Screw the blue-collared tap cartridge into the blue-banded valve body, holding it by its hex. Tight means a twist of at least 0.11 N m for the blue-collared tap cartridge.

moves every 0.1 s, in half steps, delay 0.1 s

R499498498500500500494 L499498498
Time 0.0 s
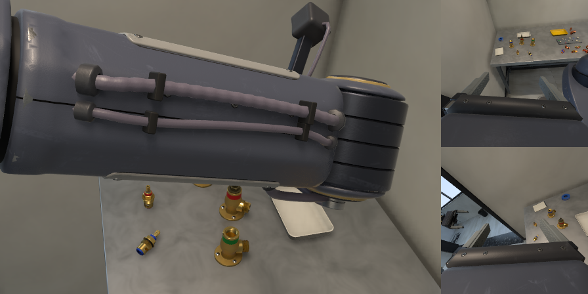C538 R497569359453542577585543529110e456518286 L376585384582552524519516403110e318522299

R495508508493498497500
R489522521483496492488
R486536530474488481500
R485548533473478468494
R486554530484460451500
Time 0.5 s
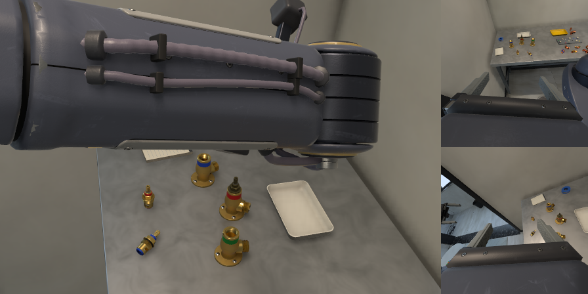C538 R494576365453560565588536530092e458518287 L376585384582552524519516403110e318522299

R489552524498442440495
R490546518507430436500
R492546517511422439494
R491546515511416441500
R492544514512416448494
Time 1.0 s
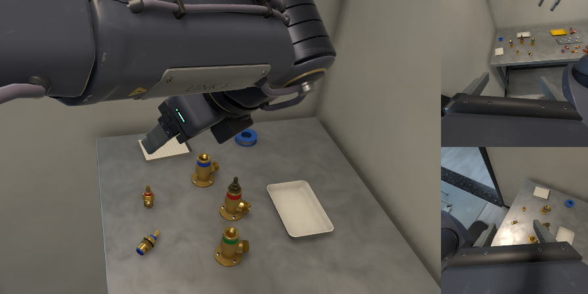C538 R491589371459581541559489580081e465519291 L376585384582552524519516403110e318522299

R491542513512412452500
R493540511512412459494
R493540511512408462500
R495540510512406466494
R495542510512404471500
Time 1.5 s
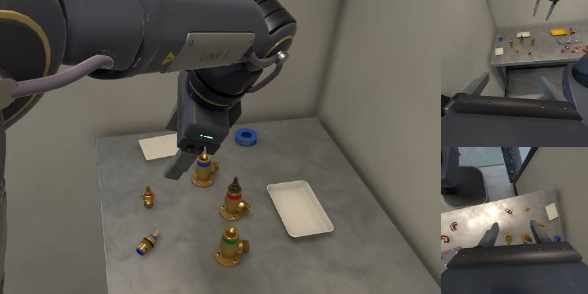C538 R490600374466592520474471592063e471520299 L376585384582552524519516403110e318522299

R495540510512404474494
R494538509512404478500
R492538510510402482494
R494540509510402486500
R494538509510402489495
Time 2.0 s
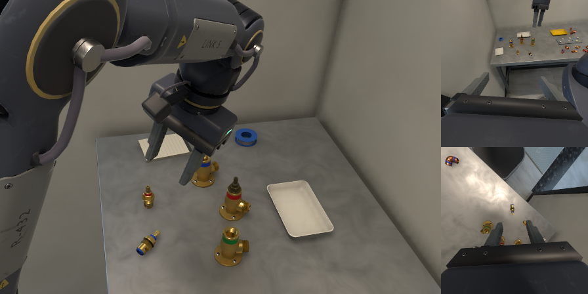C538 R488611378473596503409474533051e476522310 L376585384582552524519516403110e318522299

R495538508510404494500
R495538508510402496494
R495538508511402498500
R494538509511400503494
R495538508512402504500
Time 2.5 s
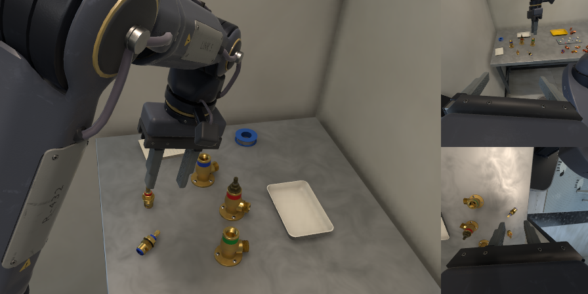C538 R487621380479597490417477449034e479526321 L376585384582552524519516403110e318522299

R495538508516402507497
R494538509520402509500
R494536509521404511500
R495536508519406512500e524518516
R495538508519404512500
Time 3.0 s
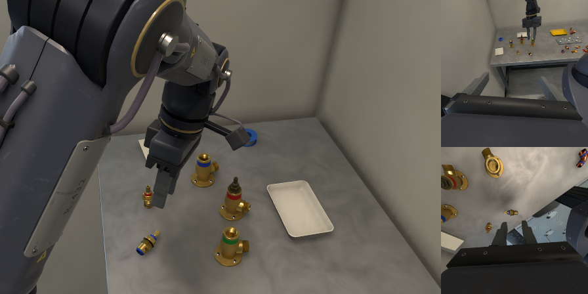C538 R485632383481597488490486402031e484530327 L376585384582552524519516403110e318522299

R495538508519406512500
R494536509521406511500
R494534509519412512500
R495532508518420510500
R495526508514432508500
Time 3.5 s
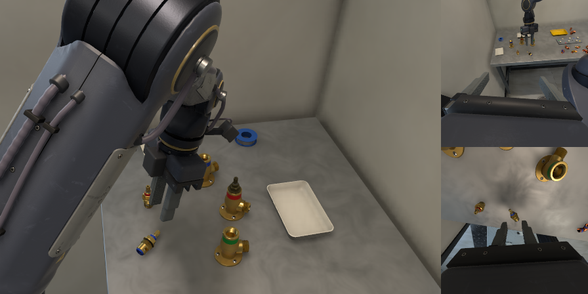C538 R484641386480597488565504424031e489535332 L376585384582552524519516403110e318522299

R496522505513444506500
R497514502509462504500
R497506499
R499498498500496500500
R499498498500500500500
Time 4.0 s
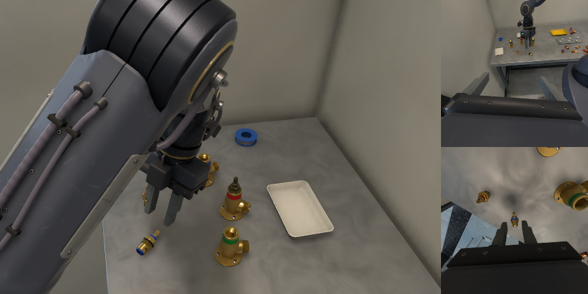C538 R484645387481597488584510446031e491537334 L376585384582552524519516403110e318522299

hold
R496512498
R492532495
R490546495500502500500
R490550495
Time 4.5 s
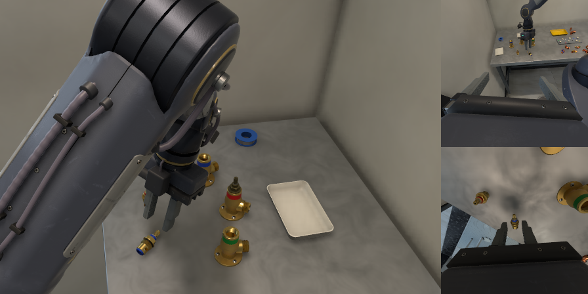C538 R482651386480597488584510446031e493540336 L376585384582552524519516403110e318522299

R492544495
R492534495
R495518496
hold
hold
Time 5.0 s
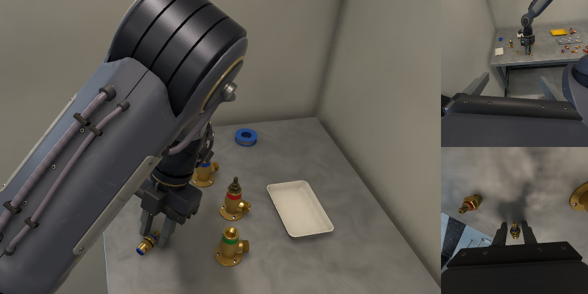C538 R481658386480597488583510446031e494543340 L376585384582552524519516403110e318522299

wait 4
R499496498
hold
hold
hold
R498500497
R498502497502500499469
hold
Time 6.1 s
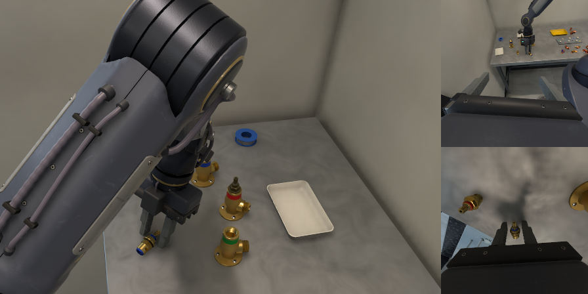C538 R481658386480597488583510446031e494543339 L376585384582552524519516403110e318522299

hold
hold
hold
hold
R500494500
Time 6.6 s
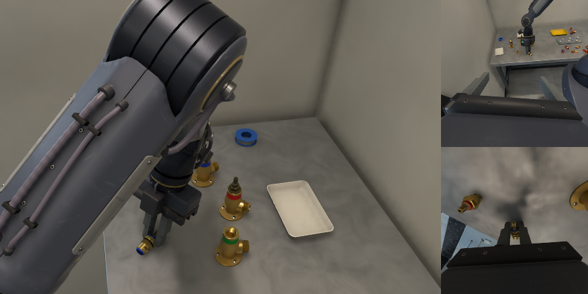C538 R481659386481597489583510446016e494543339 L376585384582552524519516403110e318522299

R502478503
R506462510
R513448525504502495500
R520444539508506486500
R527448551514510473500
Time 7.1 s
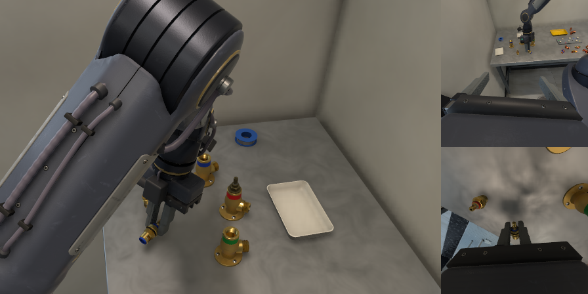C538 R483651390483598491583509445016e491539337 L376585384582552524519516403110e318522299

R532454555521514461500 L499500498
R533460557526516455500
R531466556530516453500
R530470555531516455500
R530472555533516455500
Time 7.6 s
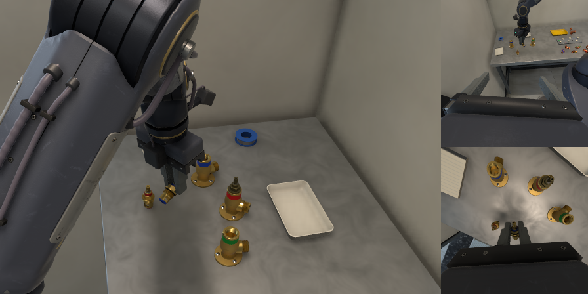C538 R491640405519598512576494435016e481533337 L376585384582552524519516403110e318522299

R529476550535516454500
R526478550536516456500
R525482548538514455500
R525484548538514455500
R523486544539512457500
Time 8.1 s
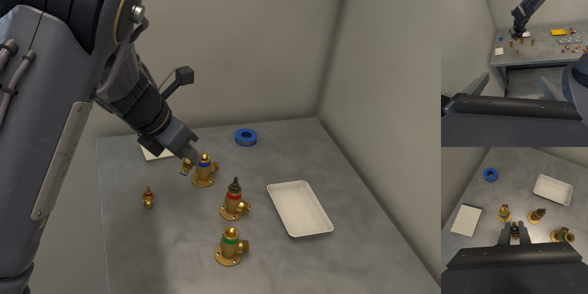C538 R498635418556575535562490422016e470533346 L376585384582552524519516403110e318522299

R521488541538510459500
R517492534536508463500e476540560
R513496528531506471500
R509500518524504478500
R506502510517502485500
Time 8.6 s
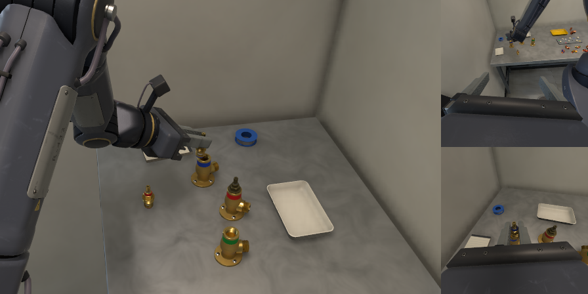C538 R502633428577541549554498416016e463542360 L376585384582552524519516403110e318522299

R503502505509502492500
hold
R501498497502500499500
hold
hold
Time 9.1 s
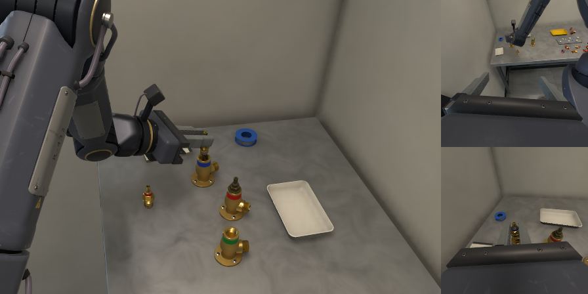C538 R503633430579534550553501415016e462545362 L376585384582552524519516403110e318522299

R501508497499500498500
R502516496501500497500
R502520496
R501518497
R499516498
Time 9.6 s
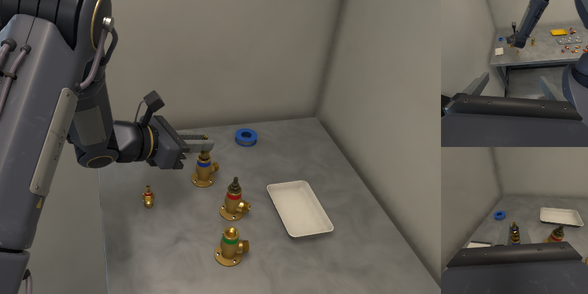C538 R503637429580533551553500415016e461547365 L376585384582552524519516403110e318522299

R501516497
R502512499
R501508497
R501504497
hold
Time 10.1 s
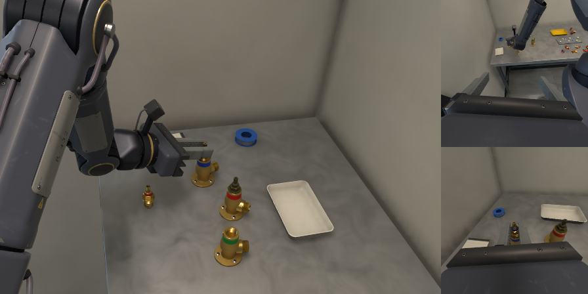C538 R503640429580533551553500416016e461550367 L376585384582552524519516403110e318522299

hold
R501502497500502500526
hold
hold
hold
hold
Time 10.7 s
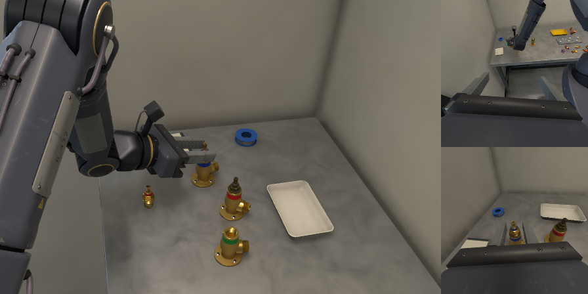C538 R504641429580533550553500415042e461550367 L376585384582552524519516403110e318522299

R499496498
R499496498494500506500
R501496497488500519500
R501496497481500531500
R500498496476500541500
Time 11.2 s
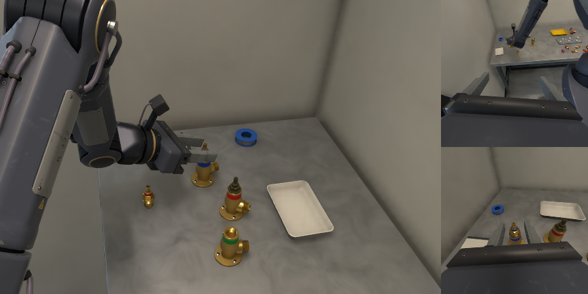C538 R504640429576546547553500415042e464546363 L376585384582552524519516403110e318522299

R498500497472500546500
R496500498471500549500
R496500498471500549500
R496500498473498548500
R496502498473498548500
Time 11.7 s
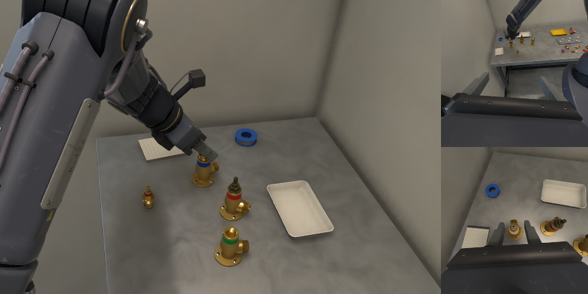C538 R503641429549582530553499415042e475540353 L376585384582552524519516403110e318522299

R495504496471498549500
R495506496470498550500
R495506496472498546500
R495504496474500542489
R495502496479500534500
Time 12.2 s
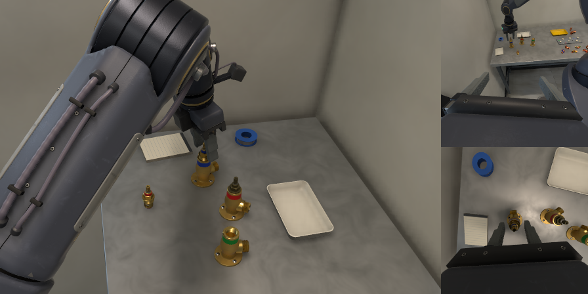C538 R502642429512599506553499415042e488550354 L376585384582552524519516403110e318522299

R495500496485500526500
hold
hold
hold
hold
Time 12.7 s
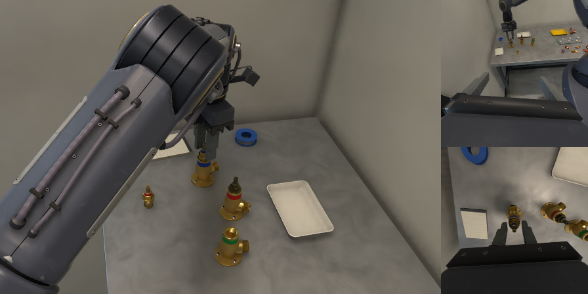C538 R502642428500600500553499415031e491555356 L376585384582552524519516403110e318522299

hold
R499500498500500500469
hold
R499498498
hold
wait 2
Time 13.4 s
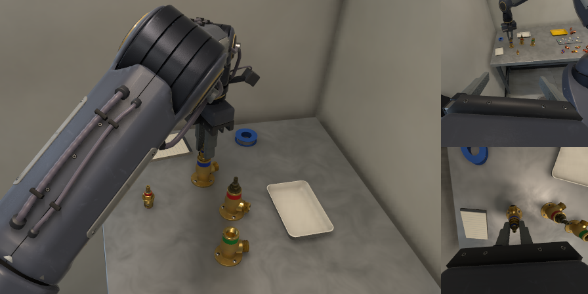C538 R502642429500600499553499415016e491555356 L376585384582552524519516403110e318522299

hold
hold
R499498498500516500500
R499498498500542500500
R499498498500574500500
R499498498500598500500
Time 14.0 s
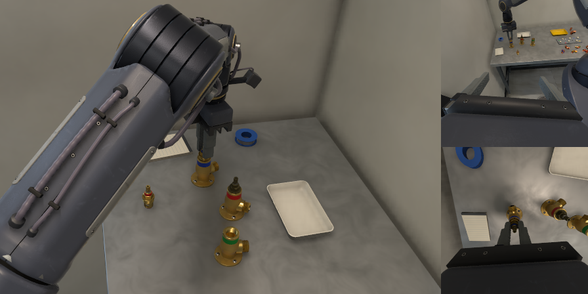C538 R502642428500600499535499406016e490555357 L376585384582552524519516403110e318522299

R499498498502610499500
R499498498502616499500
R499498498500618500500
R499498498500616500500
R499498498499616498500
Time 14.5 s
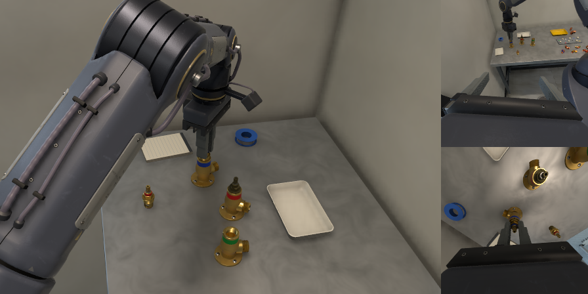C538 R502642428500600500440500420016e485552358 L376585384582552524519516403110e318522299

R500498500499616498500
R500498500502616499500
R500498500502614499500
R500498500502616499500
R502498499501616497500e485498510
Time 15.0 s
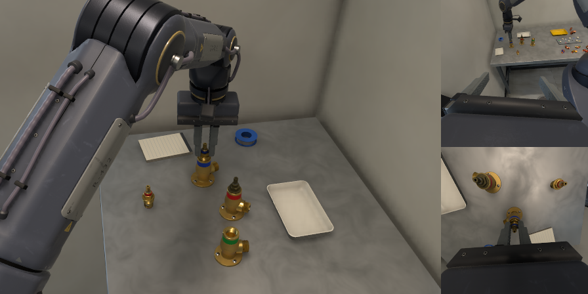C538 R502643428500600499401500512016e479551361 L376585384582552524519516403110e318522299

R502498499499616498500
R502498499502616499500
R502498499501616497500
R502498499501616497500
R502498499501616497500
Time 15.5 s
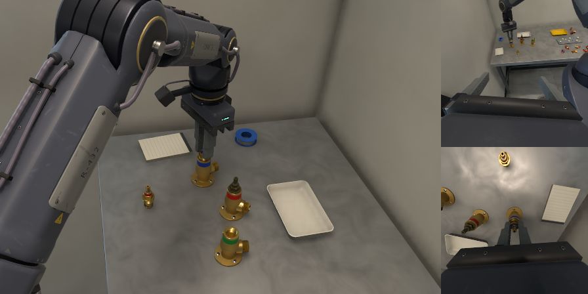C538 R502643428500600499460501592016e474550363 L376585384582552524519516403110e318522299

R502498499500618500500
R503498498500616500500
R503498498501614497500
R503498498501616497500
R503498498499616498500
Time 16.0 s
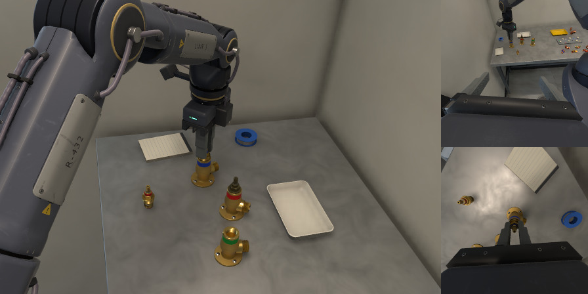C538 R502643429500600500560500580016e468551366 L376585384582552524519516403110e318522299

R502498496499606498500
R502498496499592498500
R502498496499564498511
R502498496499530498500
R502498496499508498500
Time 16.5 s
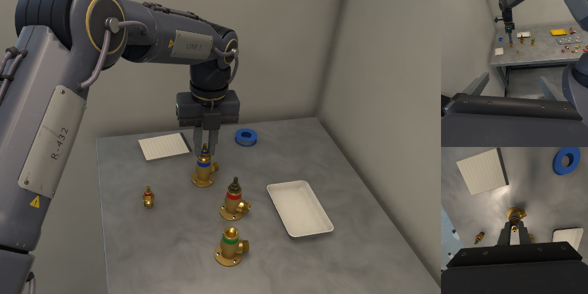C538 R502643429500600500599500515016e463552368 L376585384582552524519516403110e318522299

hold
hold
hold
hold
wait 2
R499498498500466500500
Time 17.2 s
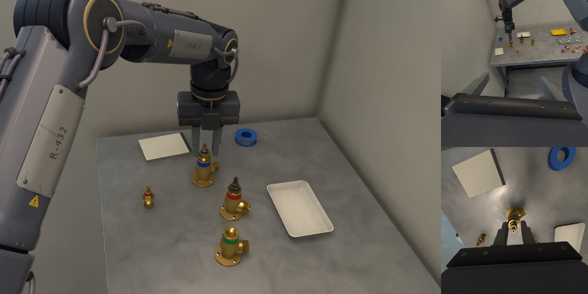C538 R502643428500600499599500515027e463552368 L376585384582552524519516403110e318522299

R499498498500428500500
R499498498501402502500
R498498497501392502500
R499496498500384500500
R499498498500382500500
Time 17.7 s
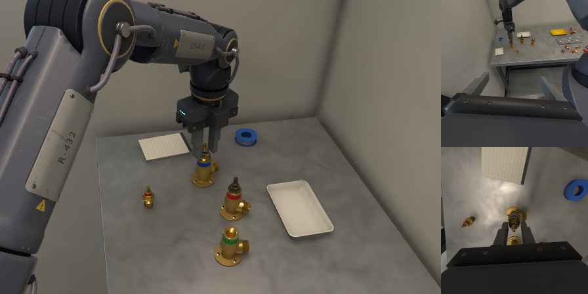C538 R502643428500600499564500577027e468551366 L376585384582552524519516403110e318522299

R499498498500382500500
R499498498501384502500
R498498497500386500500
R498498497500386500500
R499498498500386500500
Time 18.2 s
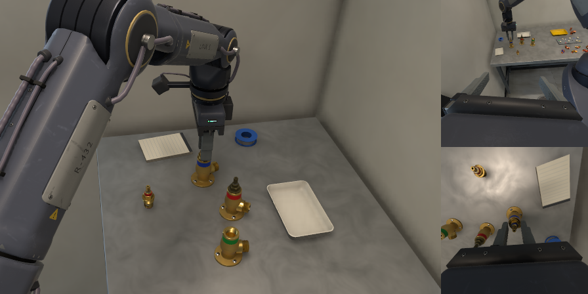C538 R502643428501600500465501594027e474550363 L376585384582552524519516403110e318522299

R501498497500384500500
R499498498500384500500
R499498498500382500500
R499498498498382501500
R499498498498384501500
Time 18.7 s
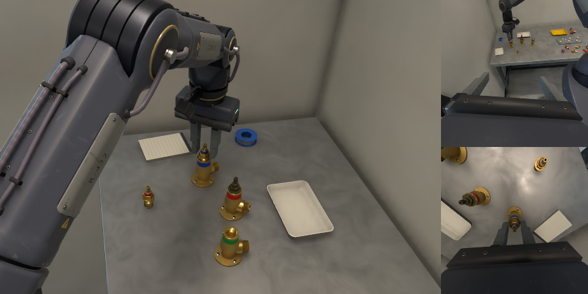C538 R502643428500600500401500516027e481551360 L376585384582552524519516403110e318522299

R499498498500386500500
R498498497500386500500
R498498497500384500500
R498498497501384502500
R499498498501384502500
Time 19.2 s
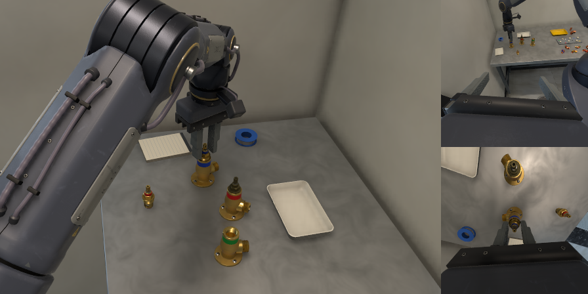C538 R502643428500600499436500423027e486553358 L376585384582552524519516403110e318522299

R499498498500384500500
R499498498500386500500
R499498498500386500500
R499498498500394500500
R499498498500414500500
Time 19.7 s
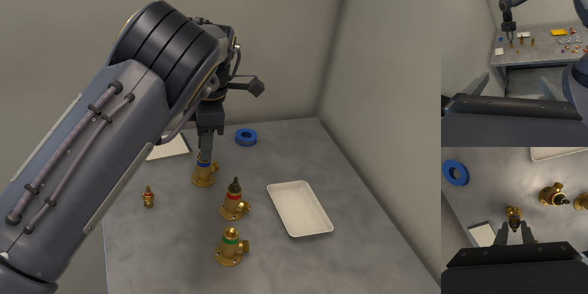C538 R502643428500600499534499406027e491555356 L376585384582552524519516403110e318522299

R499498498500448500500
R499498498500478500500
hold
R498498497500500500473
hold
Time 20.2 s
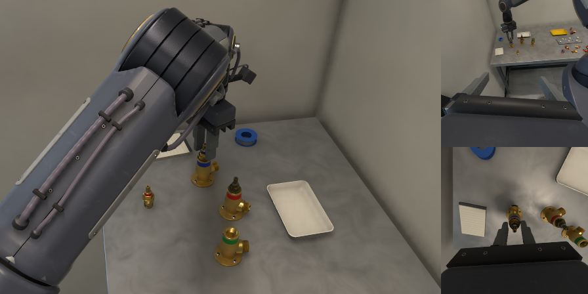C538 R502643428500600499563499422027e492556356 L376585384582552524519516403110e318522299

hold
hold
hold
hold
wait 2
R499498498502536499500
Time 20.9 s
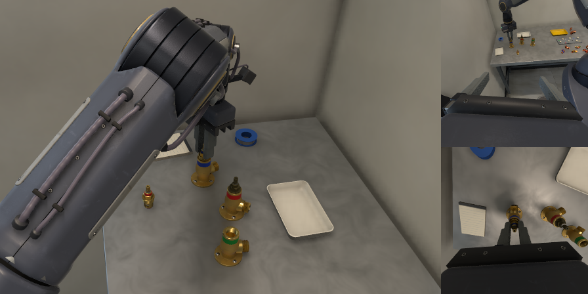C538 R502643428500600499562499422016e492556356 L376585384582552524519516403110e318522299

R499498498502572499500
R499498498502598499500
R499498498500608500500
R499498498500616500500
R499498498500616500500
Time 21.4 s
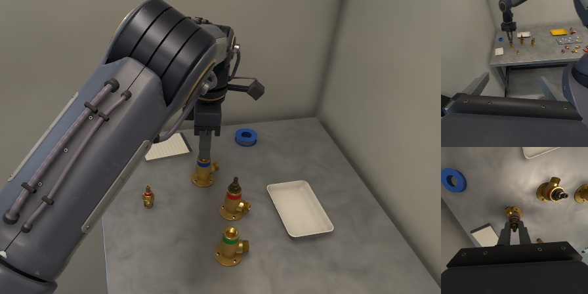C538 R502643428500600499484499401016e488554358 L376585384582552524519516403110e318522299

R499498498500618500500
R499498498501618497500
R499498498499616498500
R499498498500614500500
R499498498502616499500
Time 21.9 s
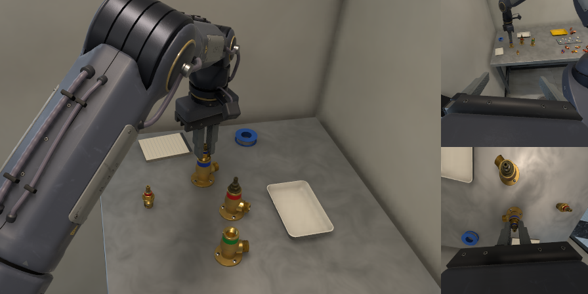C538 R502643429500600499406500465016e482552360 L376585384582552524519516403110e318522299

R498498497500616500500
R498498497500618500500
R498498497500616500500
R498498497500618500500
R498498497499618498500
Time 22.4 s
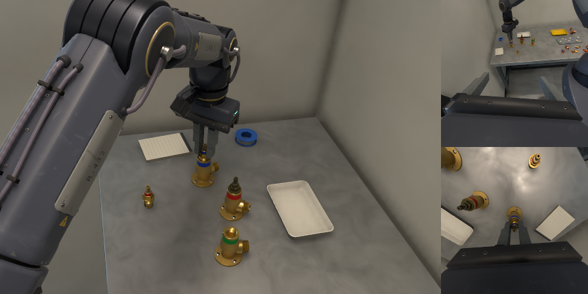C538 R502643429500600500423500564016e476551362 L376585384582552524519516403110e318522299

R498498497499614498500
R498498497500614500500
R498498497500618500500
R498498497500618500500
R499498498500616500500
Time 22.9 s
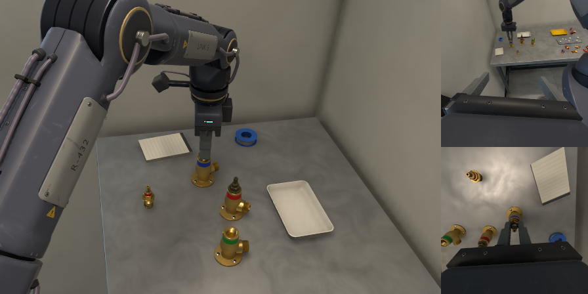C538 R502643428500600500517500598016e470550365 L376585384582552524519516403110e318522299

R499498498499614498500
R497498499499616498500e479504508
R497498499500614500500
R499498498502602499500
R499498498502586499511
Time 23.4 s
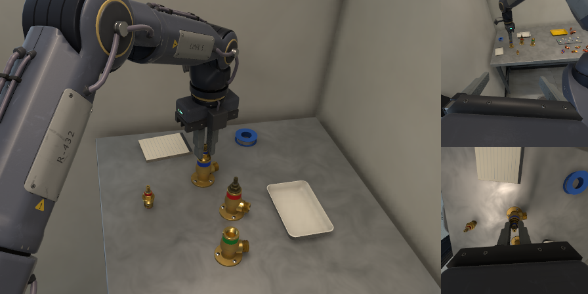C538 R502643428500600500593500538016e465551367 L376585384582552524519516403110e318522299

R499498498500552500500
R499498498500520500500
hold
hold
R499498498
hold
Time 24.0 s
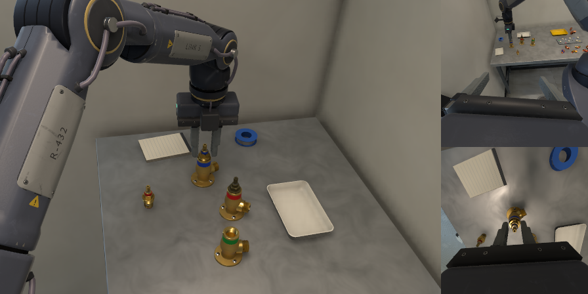C538 R502643429500600500599500515027e463552368 L376585384582552524519516403110e318522299

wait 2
R501498497500466500500
R501498497500428500500
R501496497500404500500
R499496498500392500500
R499498498500386500500
